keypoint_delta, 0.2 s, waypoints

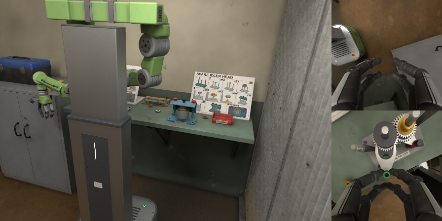R -405 530 1485, 3 100 2, 74 -1 -67, 8, tips 18 -12 146, 18 12 146, -18 5 145, -18 -5 145. L -766 638 1407, 0 100 0, -80 0 59, 24, tips 19 20 146, 18 -20 147, -18 -20 147, -18 19 147. Base. Camera 626, 2 37 93, 100 -4 0

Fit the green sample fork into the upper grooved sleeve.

R502500502505500495494500505t500523488i500467480m500469479r500531479 L500500500504500497496500503t499500500i500500500m500500500r500500500 B500500500
